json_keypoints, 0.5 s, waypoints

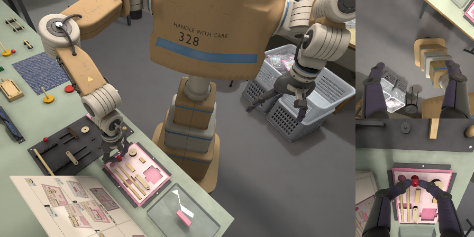R 416 -240 32, 0 -1 -100, -83 56 0, 13, tips 0 -15 145, 0 14 146. L 299 233 290, 0 0 -100, 0 -100 0, 126, tips 0 75 146, 0 -74 147. Base. Camera 748 -13 757, -61 -5 -79, -18 98 8
{"right": {"points": [416.0, -239.7, 151.9, 429.1, -249.5, 31.9, 402.1, -231.4, 31.9], "thumb": [0.0, -14.7, 145.4], "index": [0.0, 14.4, 145.9]}, "left": {"points": [299.1, 232.7, 409.9, 299.0, 159.9, 289.8, 299.1, 306.0, 290.1], "thumb": [0.0, 74.6, 146.0], "index": [0.0, -74.1, 146.5]}, "base": [0.0, 0.0, 0.000]}

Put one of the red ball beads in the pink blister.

{"right": {"points": [415.2, -240.4, 148.8, 423.6, -246.5, 28.8, 407.0, -235.4, 28.8], "thumb": [0.0, -7.7, 143.0], "index": [0.0, 2.8, 141.7]}, "left": {"points": [299.2, 232.0, 410.0, 299.1, 159.2, 289.9, 299.2, 305.3, 290.1]}}
